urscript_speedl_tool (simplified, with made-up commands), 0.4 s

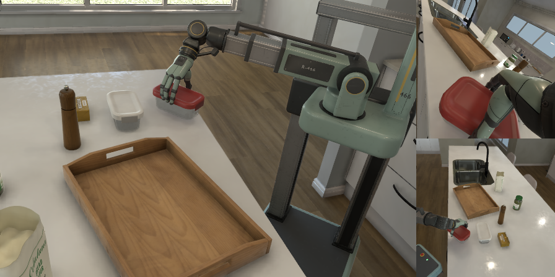R -45 635 1232, -6 99 -11, -48 -12 -87, 96, tips 18 -24 117, 22 92 127, 3 90 125, -14 89 122. Camera 722, 5 54 84, 100 -10 0

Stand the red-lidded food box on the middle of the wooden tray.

speedl(in_tool([0.000, 0.002, -0.010, 0.00, 0.00, 0.01]), a=5)
rq_move(31)
set_thumb([0.000, 0.000, 0.000])
set_index([0.000, 0.000, 0.000])
set_middle([0.000, 0.000, 0.000])
set_ring([0.000, 0.000, 0.000])
